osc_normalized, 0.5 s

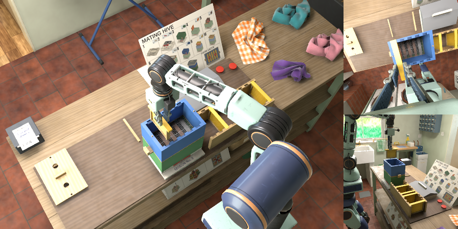R 416 128 1240, -1 1 -100, 2 -100 -1, 17. Base. Camera -152 502 2403, 42 -30 -86, -56 -83 2

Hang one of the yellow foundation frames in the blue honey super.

[0.004, 0.042, -0.491, -0.009, 0.006, -0.001, 1.00, 0.000, 0.000, 0.000]
